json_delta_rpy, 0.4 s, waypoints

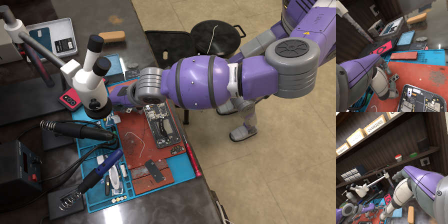R 547 -156 327, 21 85 -47, 98 -17 13, 96, tips 15 -12 123, 21 106 124, 4 106 125, -13 107 122. L 667 179 9, -2 2 -100, -71 70 3, 13, tips 17 -27 107, 17 -67 108, 6 -43 74, -10 -41 66. Camera 692 598 676, -18 -48 -86, -95 32 1

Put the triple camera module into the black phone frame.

{"right": {"position": {"x": -0.4, "y": 0.2, "z": 0.2}}, "left": {"position": {"x": -0.3, "y": -0.1, "z": -2.4}, "rotation": {"roll": 0.0, "pitch": -0.1, "yaw": 0.0}, "grip": 0.09, "thumb": {"thumb_x": 0.0, "thumb_y": -4.0, "thumb_z": 0.0}, "index": {"index_x": 0.0, "index_y": 4.0, "index_z": 0.0}, "middle": {"middle_x": 0.0, "middle_y": -0.2, "middle_z": -0.3}, "ring": {"ring_x": 0.0, "ring_y": 0.0, "ring_z": -0.6}}}
